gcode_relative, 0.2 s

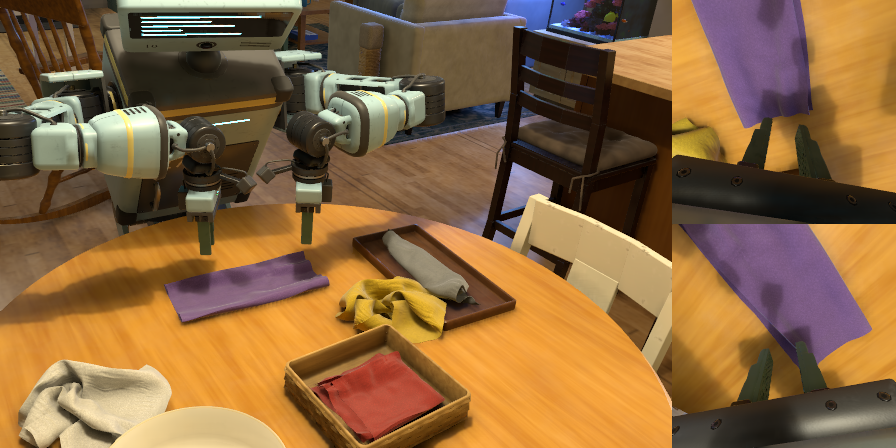R 398 -100 87, 2 1 -100, 88 -48 2, 29. L 445 89 88, -1 -1 -100, -88 48 1, 29. Base. Camera 1450 -469 717, -75 47 -47, 51 86 5

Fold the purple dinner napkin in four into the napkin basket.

T1 G91 G1 X1.3 Y20.3 Z1.5 A0.3 B-0.6 C-7.2 S29.1
T2 G91 G1 X9.7 Y-1.1 Z1.9 A0.2 B0.5 C-6.4 S29.1
